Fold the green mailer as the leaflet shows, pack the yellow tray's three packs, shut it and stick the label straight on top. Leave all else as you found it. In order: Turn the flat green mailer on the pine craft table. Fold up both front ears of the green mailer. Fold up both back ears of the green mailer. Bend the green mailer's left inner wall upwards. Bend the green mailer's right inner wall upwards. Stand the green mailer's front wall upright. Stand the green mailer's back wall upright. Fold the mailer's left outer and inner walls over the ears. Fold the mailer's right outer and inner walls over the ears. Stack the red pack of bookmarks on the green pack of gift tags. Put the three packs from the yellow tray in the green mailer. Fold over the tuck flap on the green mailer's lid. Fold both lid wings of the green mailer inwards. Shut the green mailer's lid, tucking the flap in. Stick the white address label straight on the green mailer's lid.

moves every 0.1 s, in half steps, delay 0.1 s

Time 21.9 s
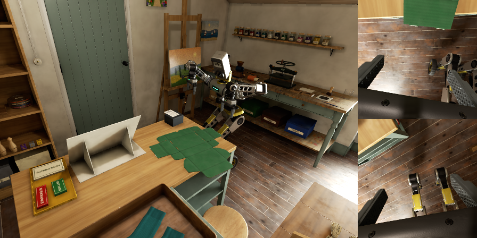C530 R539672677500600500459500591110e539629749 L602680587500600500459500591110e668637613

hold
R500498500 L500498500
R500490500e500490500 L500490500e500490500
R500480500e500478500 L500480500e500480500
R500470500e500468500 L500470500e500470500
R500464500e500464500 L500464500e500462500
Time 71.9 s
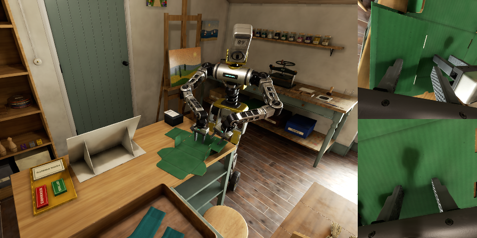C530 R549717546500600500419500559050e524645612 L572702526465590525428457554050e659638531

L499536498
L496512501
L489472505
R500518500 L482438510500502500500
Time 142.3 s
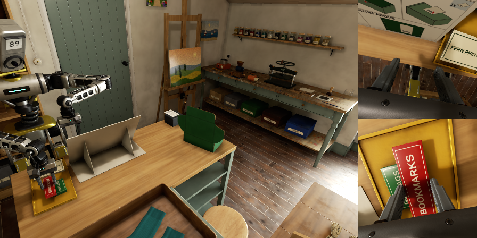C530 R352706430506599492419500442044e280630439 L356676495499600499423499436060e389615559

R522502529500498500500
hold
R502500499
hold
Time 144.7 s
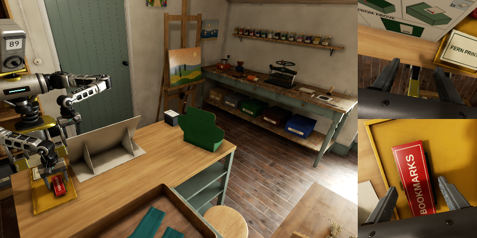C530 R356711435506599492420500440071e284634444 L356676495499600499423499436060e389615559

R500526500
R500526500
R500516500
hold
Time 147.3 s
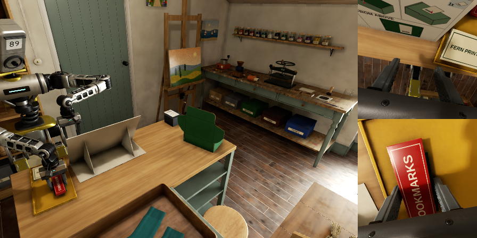C530 R355713435506599492420500440054e284635445 L355676494499600499419499441062e389615558

R467436484 L468508481500558500506
R457446476500498500500 L470508481499558498500
R448458473 L470508481499556498507
R441464470501498502500e440468454 L470508481500556500500
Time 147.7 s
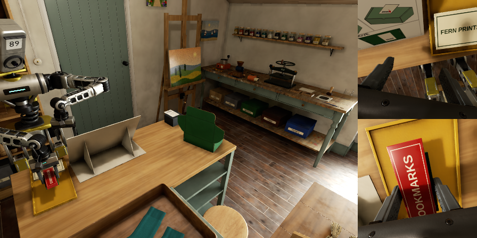C530 R349699431507599491420500439054e276626434 L348678490499600499402499481079e388616550

R441464470501496502500e443468459 L469508480500558500506
R442466469e442472465 L470508481500558500500e492496460
R441466467500498500500e436476466 L470508481500556500507e487496463
R441464467500498500500e439474471 L470508481499556498500
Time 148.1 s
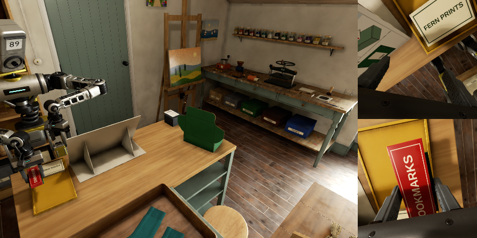C530 R336692425506599492422500438054e263620425 L341680486499600500403499524092e386616542

R445470472 L469510483500558500506
R466480482501498502500 L470508481500558500500
L469510475500556500505
L467528462500550500500e474508448
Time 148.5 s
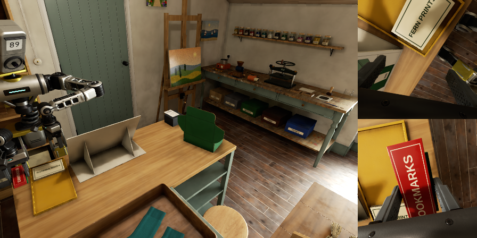C530 R325685419507599492423500436054e251615420 L334682481500600500425500566110e383618532

R501502502e500498500 L463544446500542500500
Re499504498 L465558432499526498500
L471564433
L484538455
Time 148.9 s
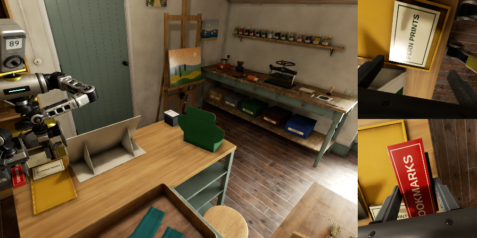C530 R325686419506600492423500436054e252615420 L327690471500600501444500583110e377622521

hold
hold
hold
hold
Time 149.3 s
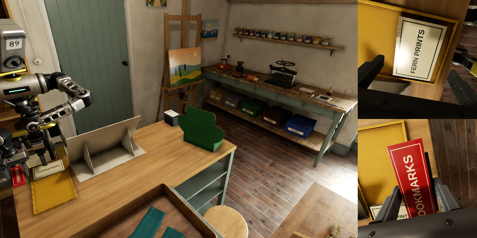C530 R326686419506599492423500436054e252615420 L325695465500600500444500583110e373625517

hold
L502532499500498500500
L502564499500496500500e489530495
L502576499e491532497
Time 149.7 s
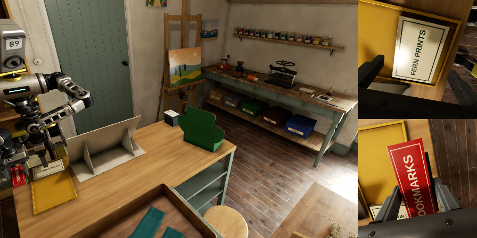C530 R325686419506599492423500436054e252615420 L326700465500600500444500583110e373627517

L502570499500498500500
L500558500
L500542500
L500522500
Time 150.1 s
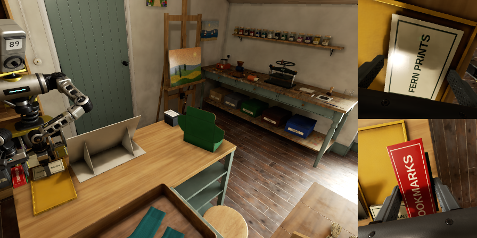C530 R326686419506599492423500436054e252615420 L326714465500600500443500582110e370634516

hold
L500500500
L500500500
L500500500500500500497
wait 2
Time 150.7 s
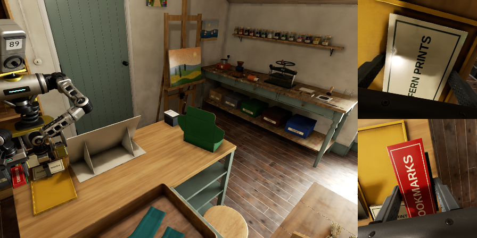C530 R326686419506599492423500436054e252615420 L326716465500600500443500582107e370636516

L500500500500500500497
hold
L500500500500500500497
hold
L500500500500500500497
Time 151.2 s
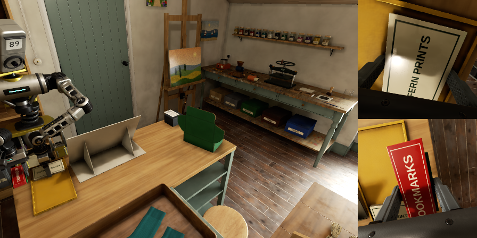C530 R326686419506599492423500436054e252615420 L326716465500600500443500582104e370636516

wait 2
R476492511 L500470500
R453488523 L501440502500500500497
R442484528 L503426505
R443486530 L507430510500498500500
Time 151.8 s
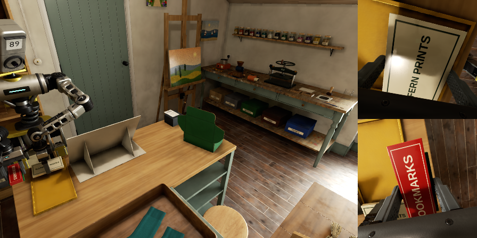C530 R319684422507599492423500436054e247614419 L326707465500600500443500582104e371632516

R444486528 L510432515500496500500
R444486528 L512434521500494500500e521460520
R444486528 L518436526500494500500e522460526
R444486528 L520440530500494500500e523464530
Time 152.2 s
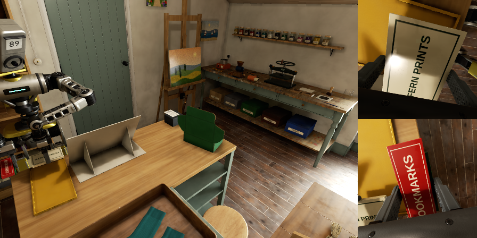C530 R307681428507599492423500436054e236612417 L328693469500600500440500580104e375624520

R444486528 L520442530501494502500e521468531
R448486526 L519444528500494500500e519470531
R467492515500500500500 L512464518e511482519
R489498505 Le506490508
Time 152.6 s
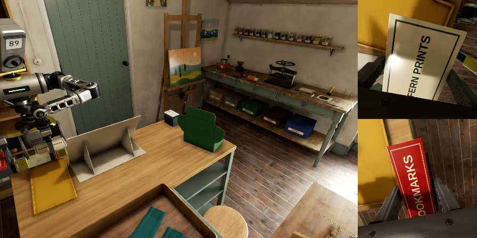C530 R295678434507599492423500436054e225610417 L332681475500600499437501577104e380617527

hold
hold
hold
hold
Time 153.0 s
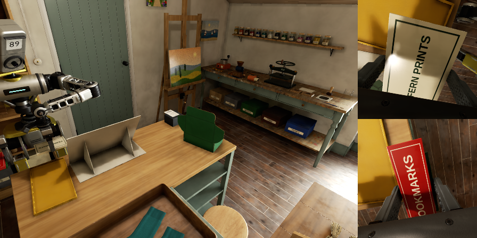C530 R295678434507599492423500436054e224611417 L333680475500600499437501577104e381616528

R500500500 B499500503
B496500510
B491500520
L499498503 B486500532
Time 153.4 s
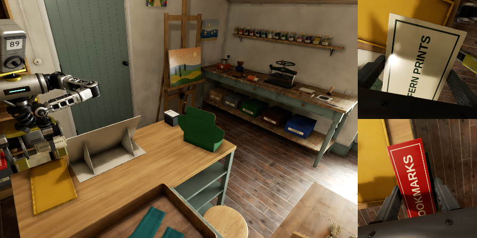C530 R297678436507599492425500434054e226611417 L333680478500600500434500575104e380616533

B482499542
R501498502 B478499551
L501498502 B475499559
R501498502 B472498567
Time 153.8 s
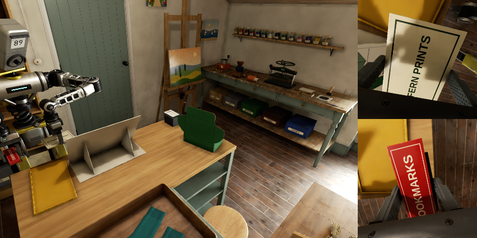C530 R305678449508599493435500424054e238611420 L335680496500600500424500565104e373616557

B469498572
B468498576
B467498578
B466497579
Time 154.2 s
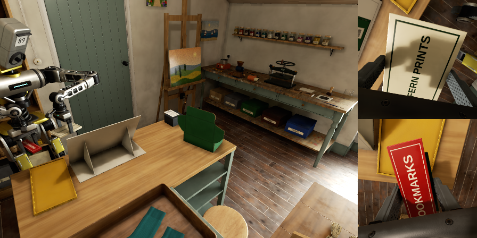C530 R314678471509599495454500411054e256611427 L332680523500600500411500546104e356616591

B467497578
B468497576
R500500500 B470498572
B472499567
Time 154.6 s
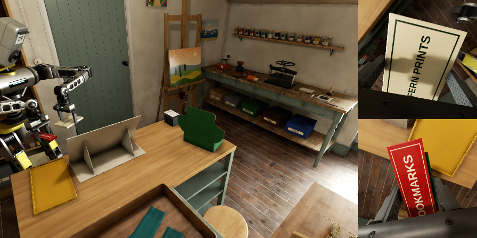C530 R317678491510599497473500404054e267611434 L325680546500600500404500527104e337616614

B475499560
B478499552
B482499543
R501500497 B486499533
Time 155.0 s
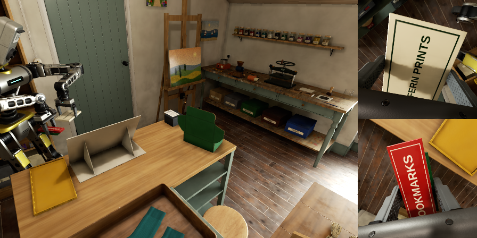C530 R317678510510599499492500400054e280611447 L314680565501600500400501508104e309616637

L501500497 B490500522
L501500497 B495500511
R499500498 B501500505
L502500499 B507500506
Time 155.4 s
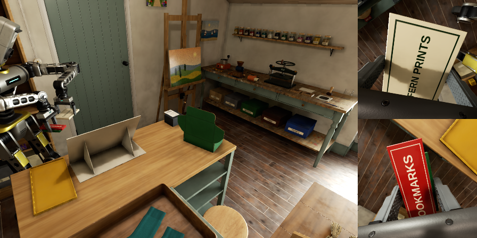C530 R316678514510599499496500400054e282611449 L311680569501600500400501504104e303616640

B513500512
B519500519
B526501525
L501500502 B532501531
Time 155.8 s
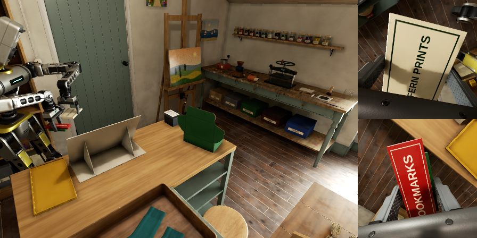C530 R326678519511599500502500400054e295611453 L318680574501600500400501499104e307616644

B537501537
R501500502 B543502542
B548502547
B553502551
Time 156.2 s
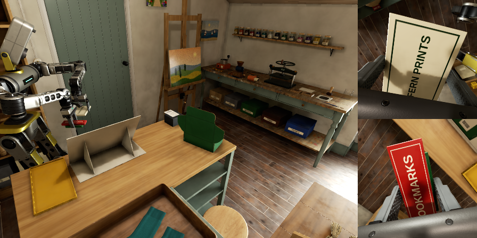C530 R345678531510599501512500401054e317611460 L331680584501600500401501488104e312616652

R501500502 B557503556
B561504560
L499500503 B564504563
B567504565
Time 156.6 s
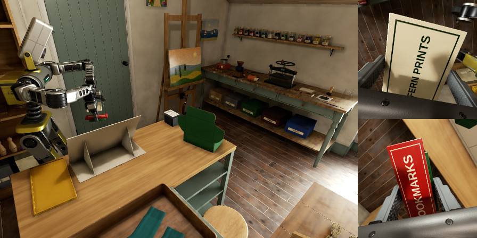C530 R374678554510599503529500404054e357611479 L351680605501600500404501471104e320616667

B569504568
B571505570
B572505571
B573505571
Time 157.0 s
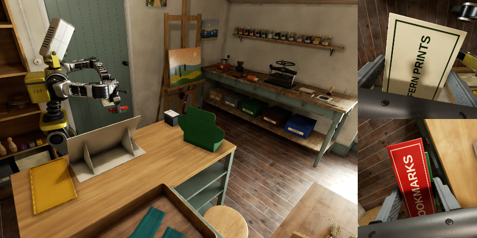C530 R402678588509599505548500412054e400611510 L369680633500600500412500452104e325616687

B573504571
B573505571
B571505570
B570505569
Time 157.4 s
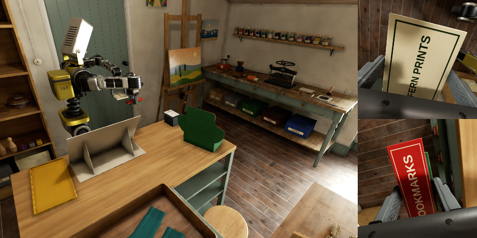C530 R423678629508599507566500425054e438611553 L381680665500600500425500434104e327616709

R498498501 B567504566
B565503563
B561503560
B558503557
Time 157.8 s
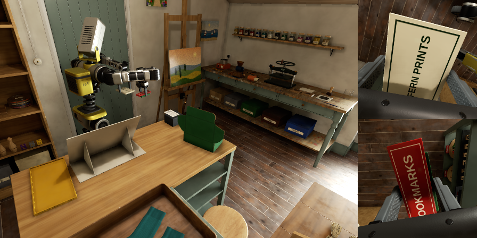C530 R434678670506599508579500439054e464611599 L386680697500600500439500421104e324616730

B553503553
B549502548
B544502543
R501498497 B538501537
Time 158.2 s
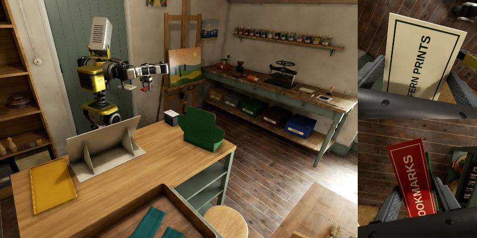C530 R437678703505599509588500452054e478611639 L385680722500600500452500412104e318616745

B532501532
R501498497 L501498497 B527501526
B521500520
B514500514
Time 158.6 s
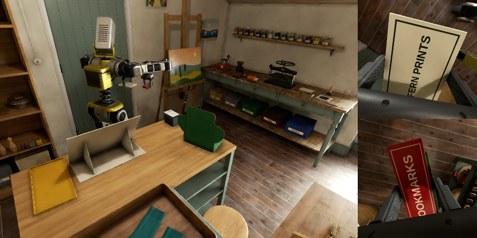C530 R436678722504599509592500460054e484611664 L383680737500600500460500408104e314616755

L502498499 B508500508
hold
hold
hold
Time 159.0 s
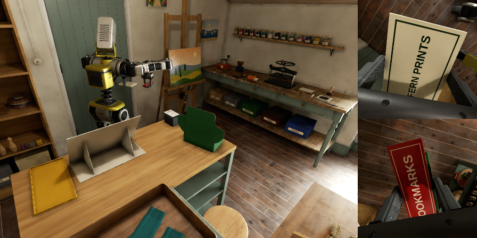C530 R436678726504599510593500462054e485611672 L382680740500600500462500407104e313616757

hold
R500500500
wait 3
B503500497
B507500493
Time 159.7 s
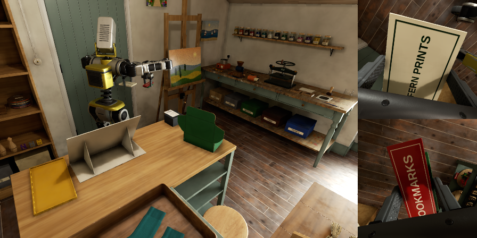C530 R436678726504599510593500462054e485611671 L382680740500600500462500407104e313616757

B511500490
B514500487
B517500483
B521499479
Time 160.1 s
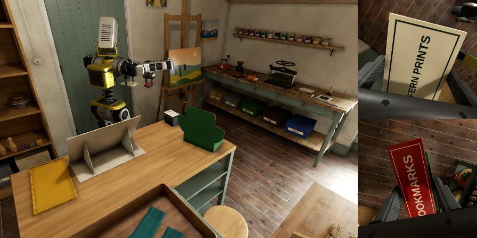C530 R440678728504599510591500459054e487611672 L387680744500600500459501409104e317616762

B525499476
B529499472
B532499469
B535499466
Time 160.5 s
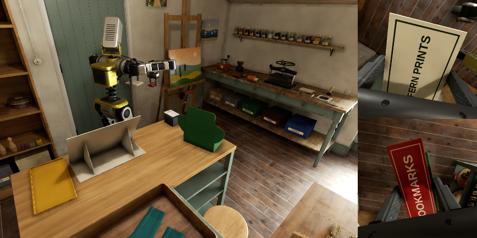C530 R453678733505599509587500451054e495611672 L401680753500600500451500413104e334616779

R502500499 B538499463
L502500499 B541499460
B545498457
B548498454
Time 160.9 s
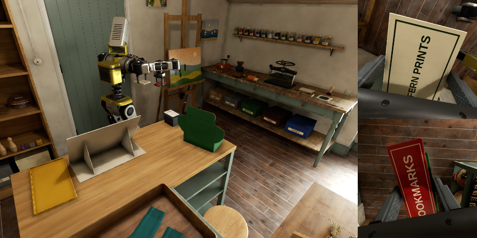C530 R467678736506599509582500442054e501611672 L418680762500600500442500418104e351616792

B550498451
B553498448
L500498500 B556497446
B558497443
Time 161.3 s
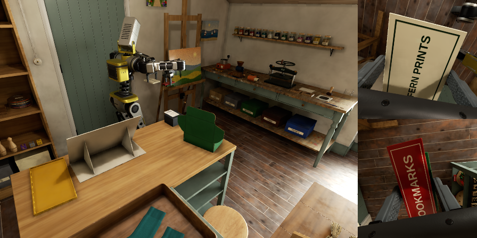C530 R489678739507599508572500431054e512611671 L444680772500600500431501428104e382616812

B560496441
B562496439
B565496437
B567496435
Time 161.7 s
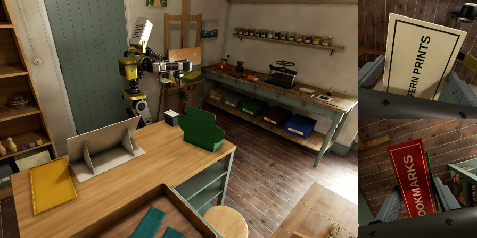C530 R519678738509599506556500417054e529611665 L482680779500600500417500444104e433616832

B568496434
B570496432
B571496431
L502500499 B572495430
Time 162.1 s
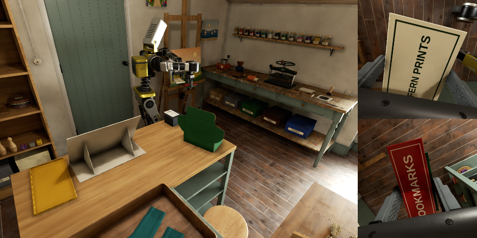C530 R544678732510599504541500409054e540611660 L515680779500600500409500459104e470616839

B573495429
B575495427
B576495426
B576495426
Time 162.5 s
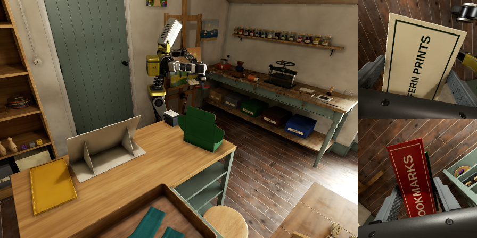C530 R573678719510599502520500402054e553611649 L554680771500600500402500480104e523616839

B576495426
R499498498 B576495426
B576495426
B576495426
